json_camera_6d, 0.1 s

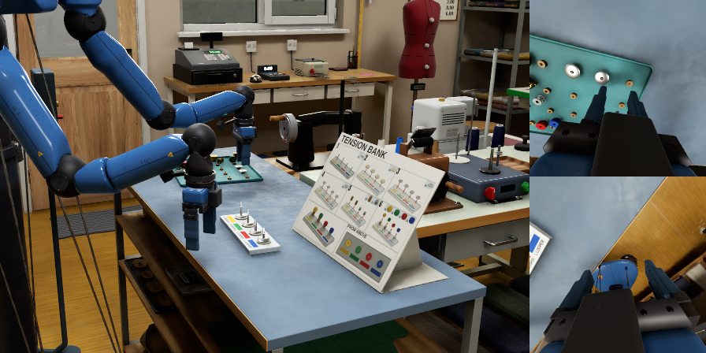R -145 136 1443, -1 96 29, -27 28 -92, 94. L -75 -58 2218, -2 96 28, 35 27 -90, 40. Base. Camera 652, 1 -96 -29
{"right": {"position": [-0.145, 0.136, 1.443], "rotation": [0.961, 0.090, -0.260, -0.275, 0.276, -0.921], "gripper": 0.094}, "left": {"position": [-0.075, -0.058, 2.218], "rotation": [0.938, -0.083, 0.336, 0.346, 0.271, -0.898], "gripper": 0.040}, "base": [0.000, 0.000, 0.000]}

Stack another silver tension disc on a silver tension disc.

{"right": {"position": [-0.145, 0.136, 1.443], "rotation": [0.961, 0.090, -0.260, -0.275, 0.275, -0.921], "gripper": 0.094}, "left": {"position": [-0.078, -0.062, 2.247], "rotation": [0.938, -0.088, 0.335, 0.346, 0.276, -0.897], "gripper": 0.040}, "base": [0.000, 0.000, 0.000]}
